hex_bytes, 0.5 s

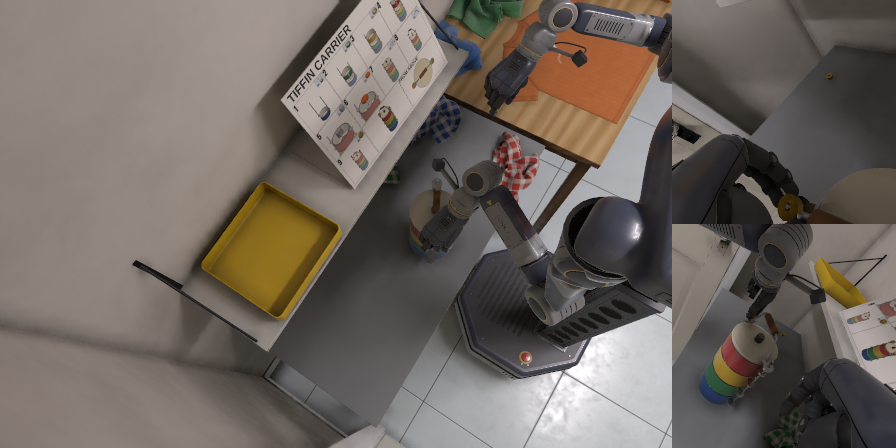R 267 1111 696, -10 99 -9, -75 -14 -65, 24, tips 15 20 124, 15 74 125, 6 44 74, -10 40 66, -22 39 60. L 91 1226 399, 0 100 0, 75 0 66, 16, tips 14 -31 124, 24 -62 125, 6 -61 125, -10 -40 63, -21 -39 57. Base. Camera 1484, -12 93 34, 99 13 0

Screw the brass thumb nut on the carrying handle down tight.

800800800800800800BE38008008008008008008008008008008008008008008007FE80C7FD804812C03FD37FF80580880380D8008028077FA8018017DC7FB7FF7EC800800800
